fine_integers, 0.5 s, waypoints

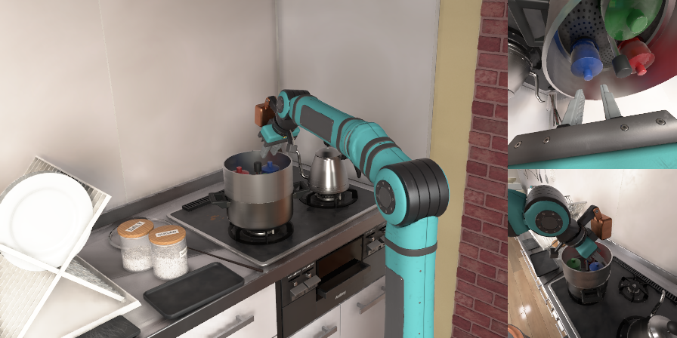R 602 -445 1103, 53 -30 -79, 49 87 0, 28. Camera -153 1051 1711, 44 -82 -37, -89 -46 -5
60168,-44495,110280,6364,24113,-2140,2837

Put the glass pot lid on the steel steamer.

68137,-39646,114433,4881,24202,-1654,7235
